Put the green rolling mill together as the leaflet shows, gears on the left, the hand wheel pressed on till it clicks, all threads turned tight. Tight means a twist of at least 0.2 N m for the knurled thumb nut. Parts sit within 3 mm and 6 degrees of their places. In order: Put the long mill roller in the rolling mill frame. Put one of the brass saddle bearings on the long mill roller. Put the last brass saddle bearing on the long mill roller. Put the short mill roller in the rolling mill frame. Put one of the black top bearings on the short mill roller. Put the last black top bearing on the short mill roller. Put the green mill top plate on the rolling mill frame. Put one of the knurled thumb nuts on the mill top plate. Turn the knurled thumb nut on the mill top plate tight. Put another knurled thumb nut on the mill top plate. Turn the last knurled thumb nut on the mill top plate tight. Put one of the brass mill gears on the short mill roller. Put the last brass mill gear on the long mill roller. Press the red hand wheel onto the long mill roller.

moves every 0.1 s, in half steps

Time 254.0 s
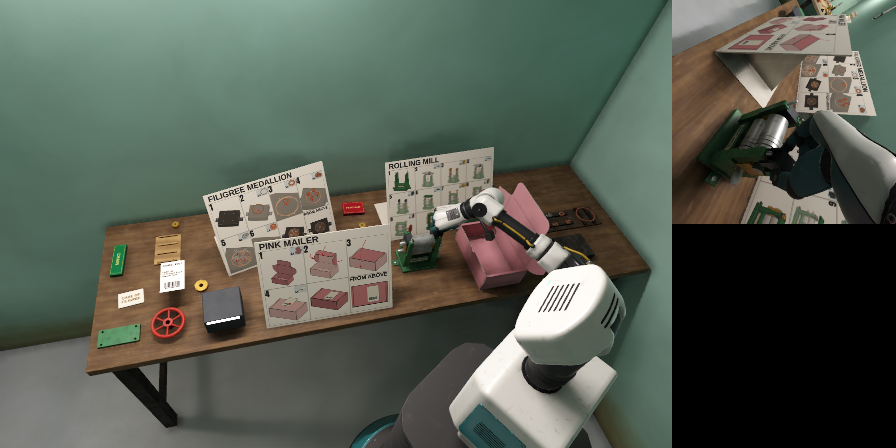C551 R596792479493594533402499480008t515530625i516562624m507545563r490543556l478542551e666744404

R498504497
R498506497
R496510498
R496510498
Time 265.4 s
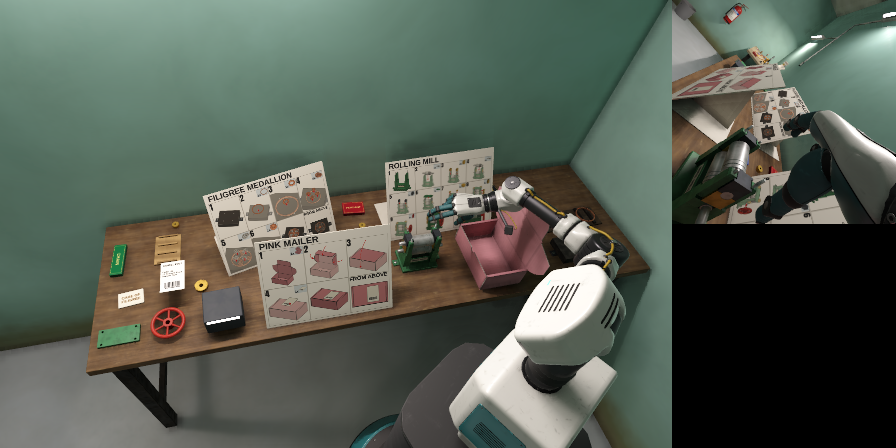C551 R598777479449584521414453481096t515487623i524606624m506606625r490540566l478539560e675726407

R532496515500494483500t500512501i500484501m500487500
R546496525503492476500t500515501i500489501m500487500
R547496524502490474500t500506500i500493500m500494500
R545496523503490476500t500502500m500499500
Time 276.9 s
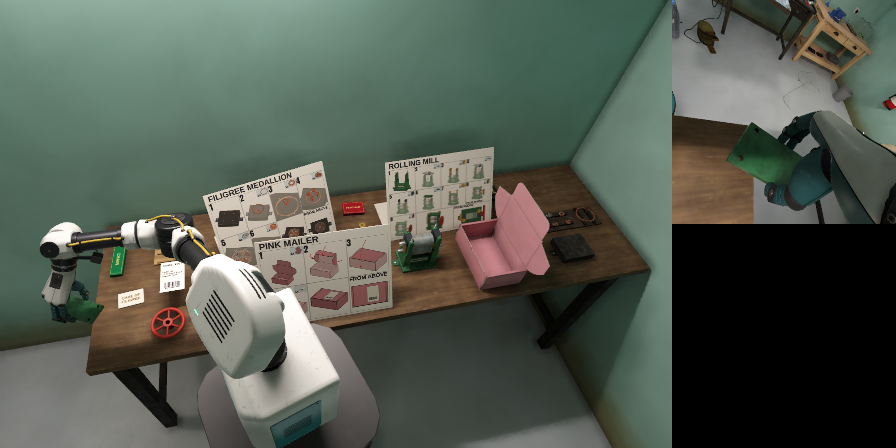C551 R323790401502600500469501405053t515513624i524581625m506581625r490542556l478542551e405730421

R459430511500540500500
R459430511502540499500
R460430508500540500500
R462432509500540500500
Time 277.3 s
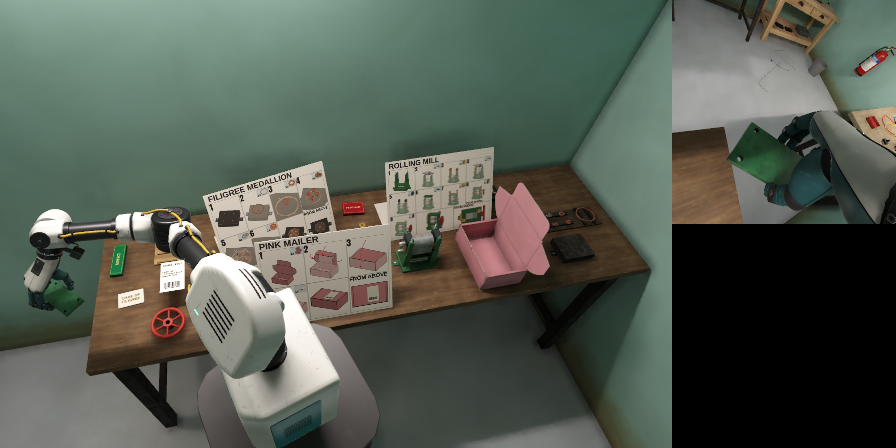C551 R314778403503600499445501417053t515513624i524581625m506581625r490543556l478542551e404725422

R465430509501540502500
R467432508501540502500
R468432510499540503500
R468434510499540503500
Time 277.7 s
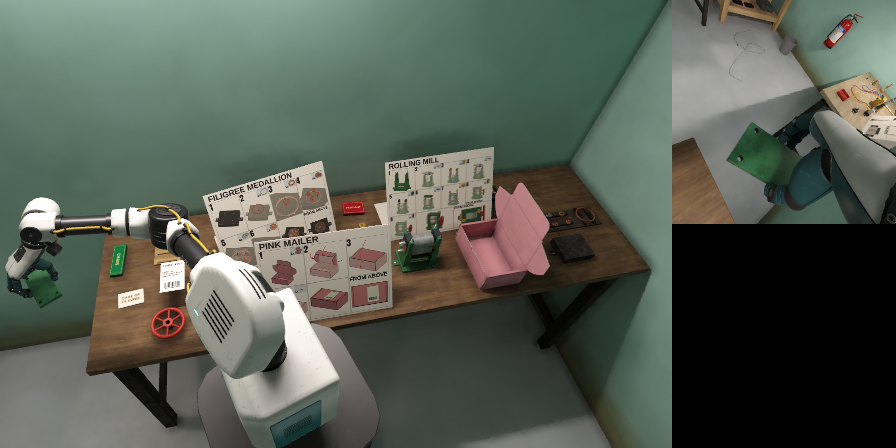C551 R307766405503600499425501434053t515513624i524581625m506580625r490543556l478542551e403722422

R471434510501540504500
R476440507501536504500
R481446508501532504500
R489460505499522503500
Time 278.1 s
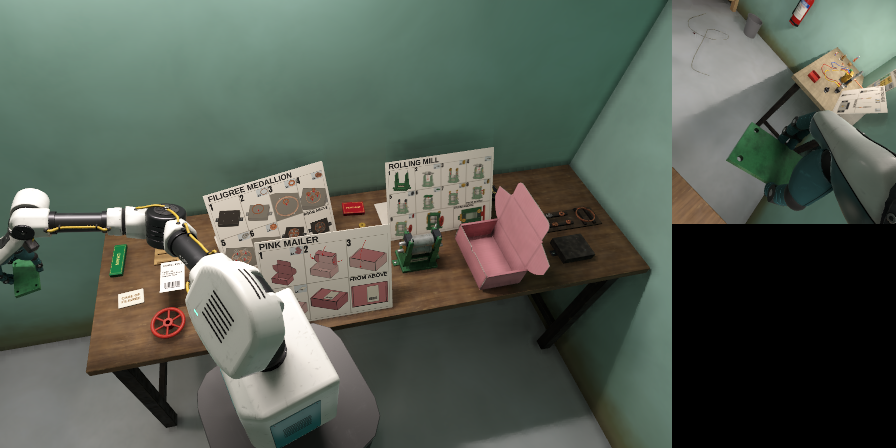C551 R301755407500600498411499455053t515513624i524581625m506580625r490543556l478542551e401722421

hold
hold
R505494497500500500500
hold
hold
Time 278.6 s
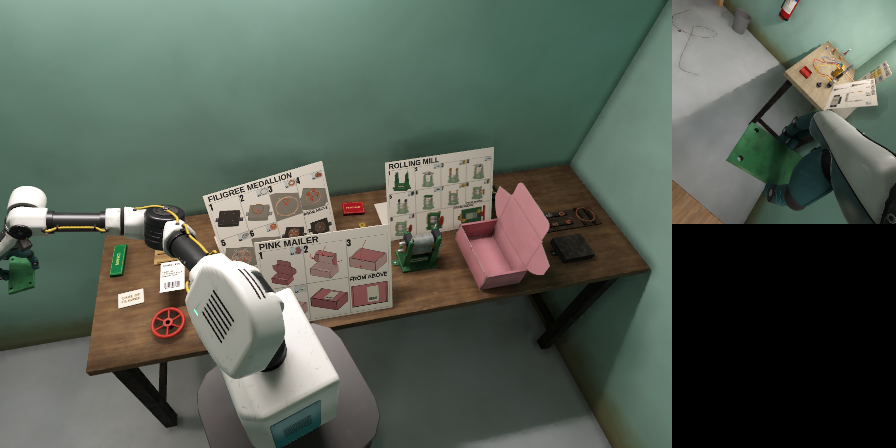C551 R300753407499600498409499459053t515513624i524581625m506580625r490543556l478542551e400722420

B499501496
Rt500520497 B497502489
B494503481
B492505473
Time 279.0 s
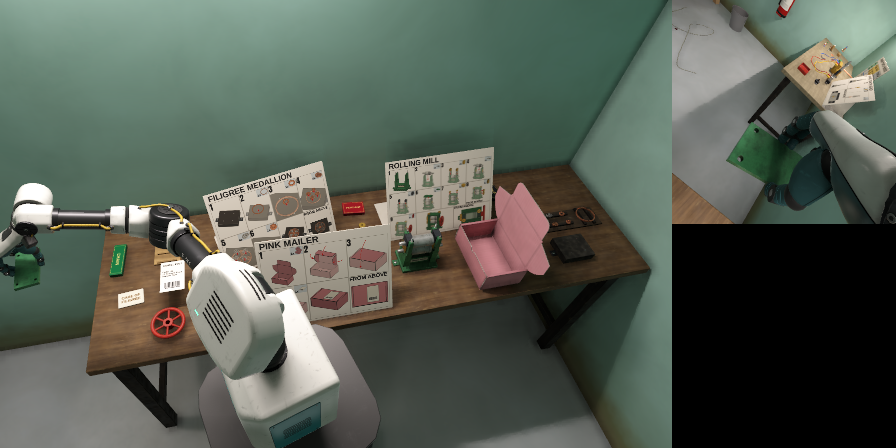C551 R303754412500600498408499462053t515513624i524581625m506581625r490543556l478542551e405722422

B489507465
B487508458
B485509451
B483511444
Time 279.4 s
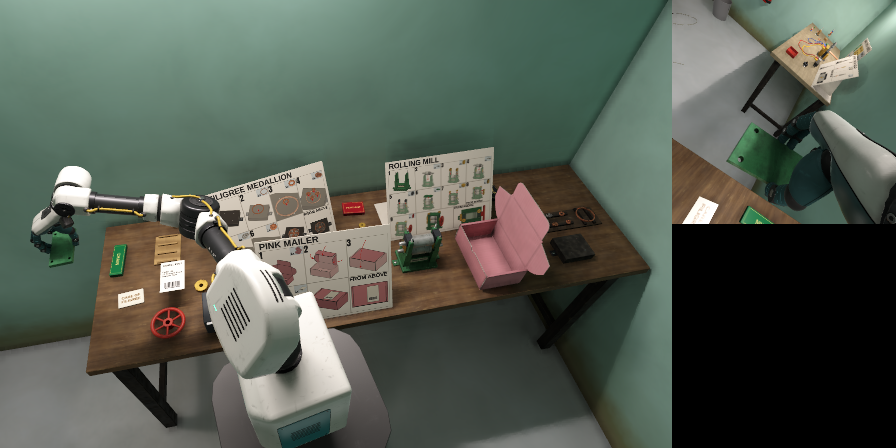C551 R322753431499600498404499473053t514513624i524580625m506581625r490543556l478542551e423722430

B481513438
B480513433
B479514428
B477516423
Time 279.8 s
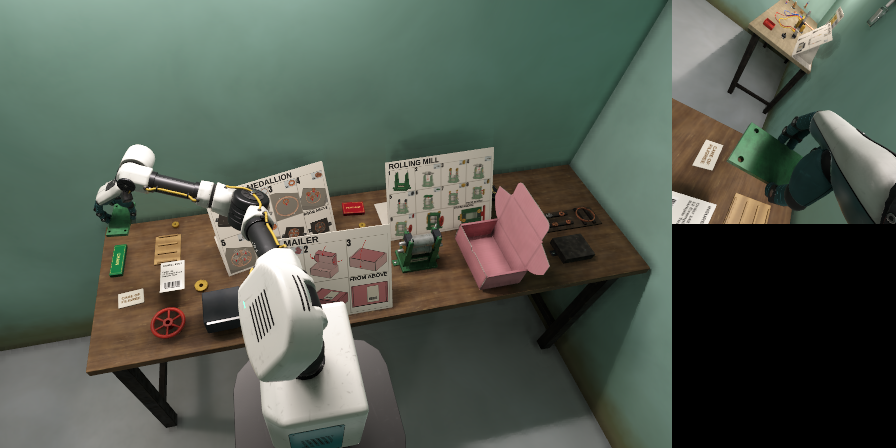C551 R356753458499600498400499492053t514513624i524580625m506581625r490543556l478542551e455722437

B477516421
B476517418
B475517415
B474518412
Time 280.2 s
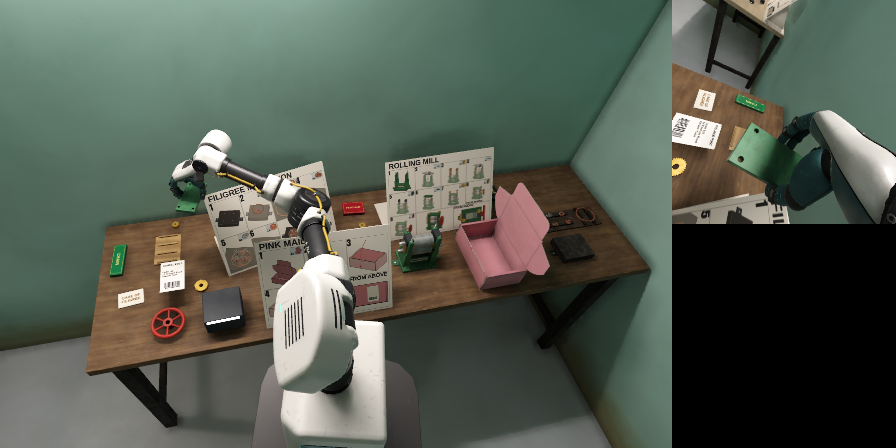C551 R404754480498600498401499516053t514513624i524580625m506581625r490543556l478542551e495722436

Rt502520497 B475518413
B475518414
B475517415
B475517416
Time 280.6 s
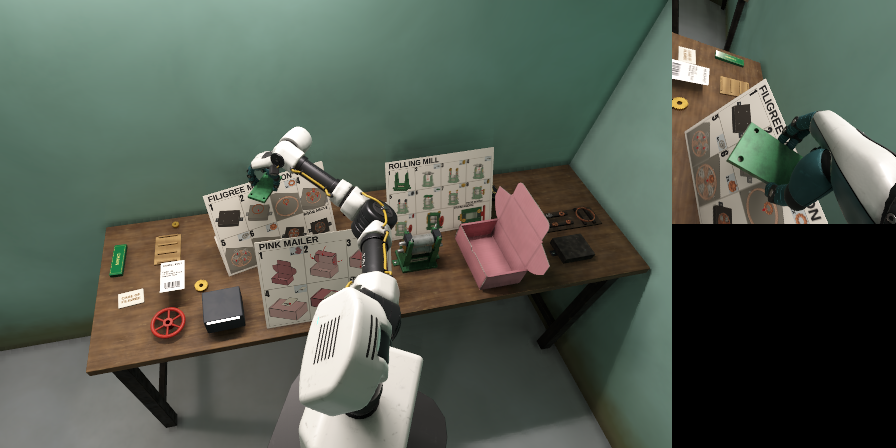C551 R459753491498600499408499540053t514513624i524580625m506581625r490543556l478542551e537722426

B476516419
B477516422
B479515428
B479514430
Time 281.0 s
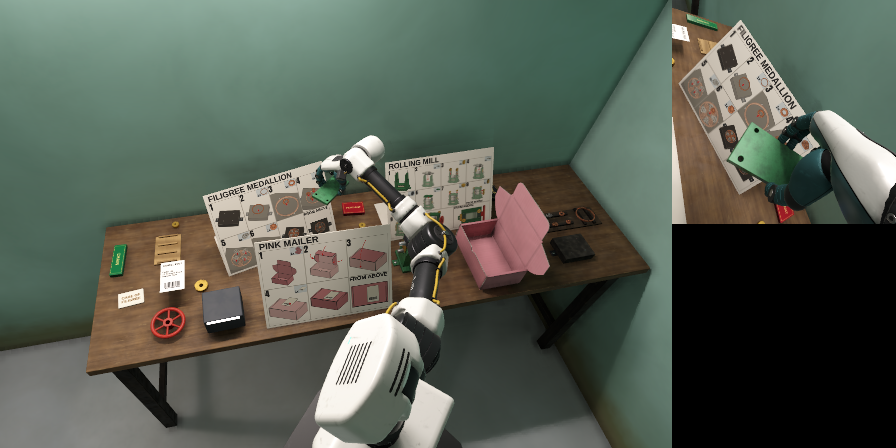C551 R510753489498600499420498560053t514513624i524580625m506581625r490543556l478542551e570722408

B481512436
B483511443
B485510448
B486509455
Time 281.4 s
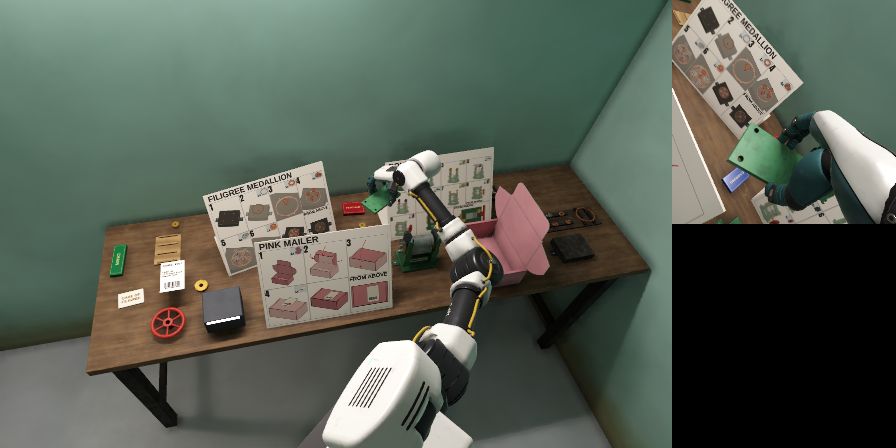C551 R548753480498600500431498573053t514513624i524580625m506581625r490543556l478542551e593722389

R498494497 B489507463
B491506471
B494504478
B496502487
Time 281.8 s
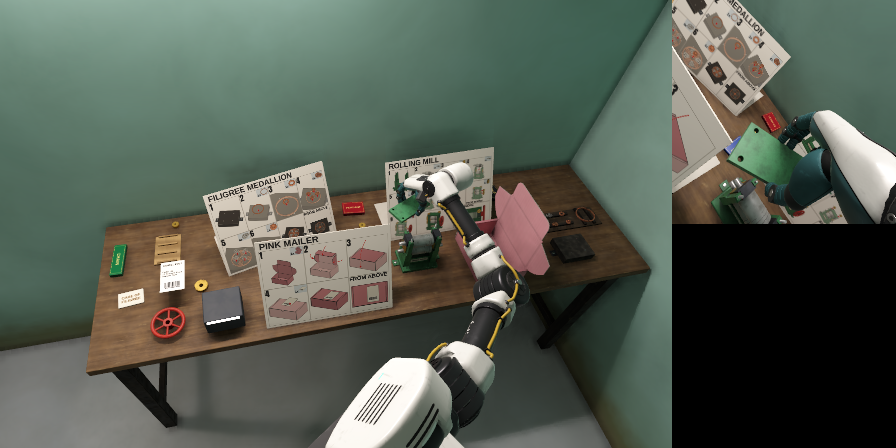C551 R567753472498600500438498579053t514513624i524580625m506581625r490543556l478542551e603722378

B498501494
hold
hold
hold
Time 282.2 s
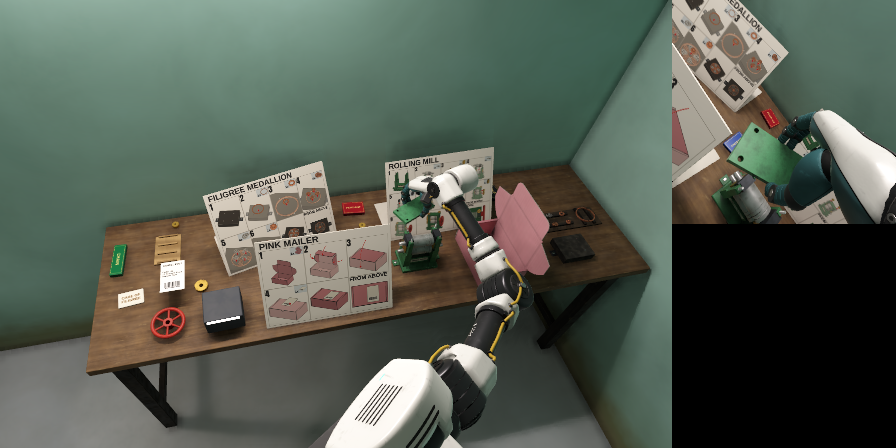C551 R569753471498600500439499579053t514513624i524580625m506581625r490543556l478542551e604722376

hold
hold
R513520501499512498500
R527550508501524497500
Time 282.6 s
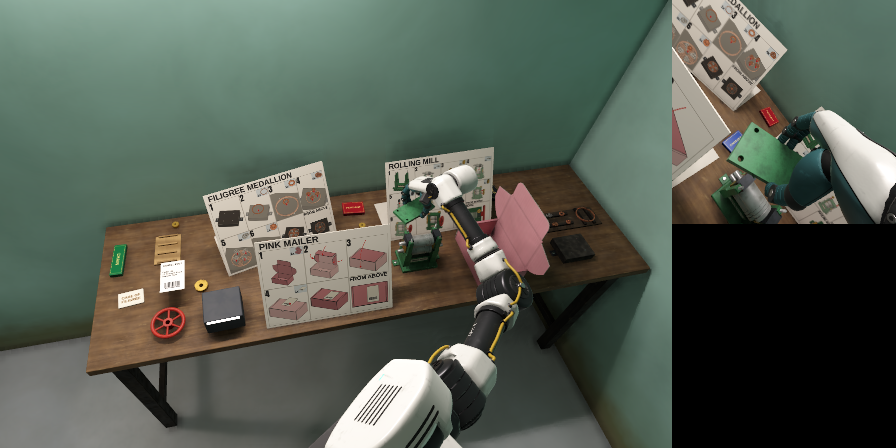C551 R570756472498600500443499582053t514513624i524580625m506581625r490543556l478542551e604722376

R542580512499536496500
R549586512502540496500
R548586511502540496500
R543578507502536496500
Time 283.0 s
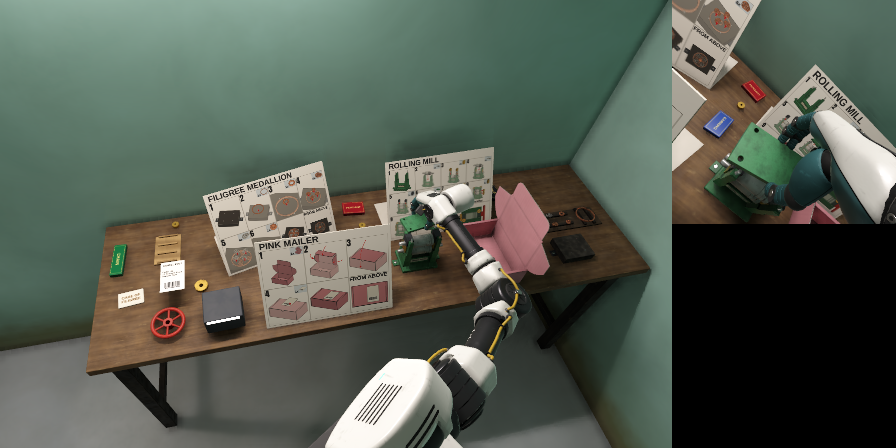C551 R579774475500600500465500594053t515513624i524581625m506581625r490543556l478542551e605728373

R537562504503530498500
R527546501503524498500
R516522499503514498500
hold
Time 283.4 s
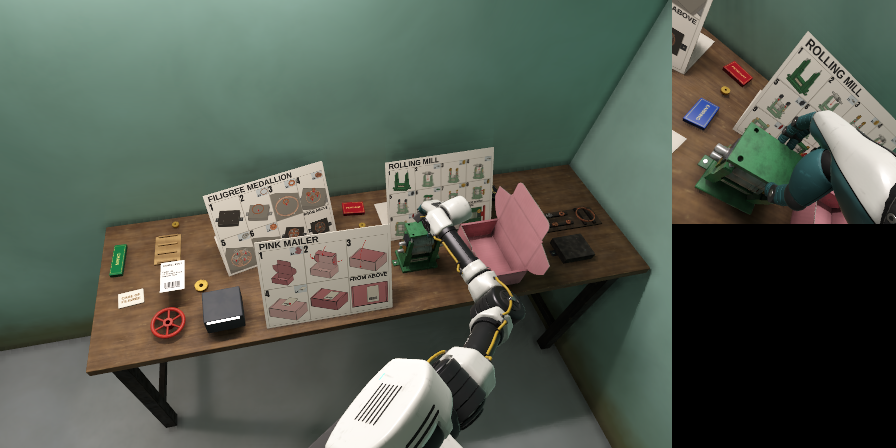C551 R584783476502600501478499598053t515513624i524581625m506581625r490543556l478542551e603735372

R499494496
R498492494500500500500
hold
R499492496
R499496496
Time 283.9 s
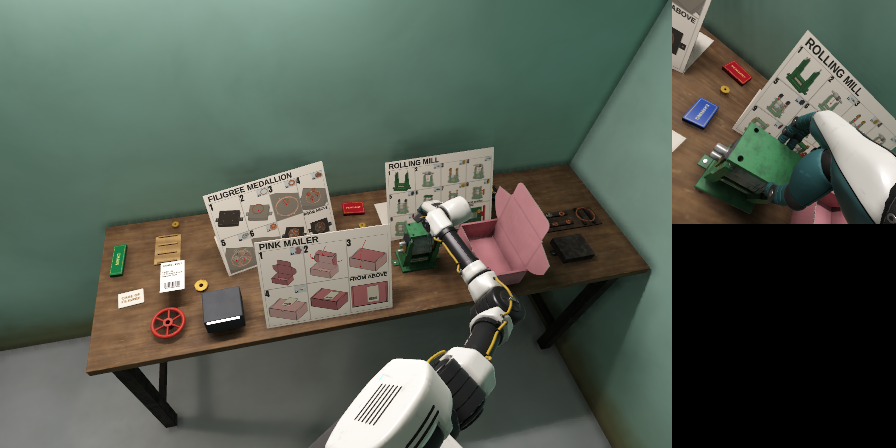C551 R584783476502600501478499598053t515513624i524580625m506581625r490543556l478542551e603735372

R499500496500502500500t503520497i499490499
R499502496
hold
hold
